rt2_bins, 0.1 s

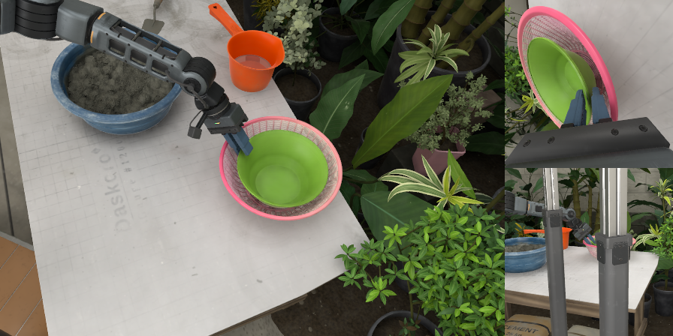R 685 -654 692, -7 -60 -79, 6 79 -61, 16. Camera 79 -831 1558, 54 13 -83, 37 -92 10

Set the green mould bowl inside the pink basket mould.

0 128 134 143 128 128 128 212
